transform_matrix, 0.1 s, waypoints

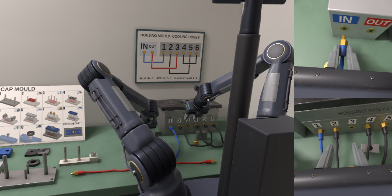R 517 -139 137, 66 -1 -75, -2 -100 0, 39. L 549 115 66, 68 0 -73, 0 -100 0, 14. Base. Camera -525 389 526, 93 -26 -25, -26 -97 4
right matrix: 0.754 -0.018 0.657 0.517 -0.016 -1.000 -0.009 -0.139 0.657 -0.004 -0.754 0.137; gripper: 0.039
left matrix: 0.732 -0.003 0.682 0.549 -0.005 -1.000 0.001 0.115 0.682 -0.004 -0.732 0.066; gripper: 0.014
base: 0.000 0.000 0.000

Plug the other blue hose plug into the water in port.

right matrix: 0.750 -0.012 0.661 0.516 -0.011 -1.000 -0.006 -0.138 0.661 -0.003 -0.750 0.136
left matrix: 0.733 0.004 0.681 0.552 0.002 -1.000 0.004 0.116 0.681 -0.002 -0.733 0.063; gripper: 0.001
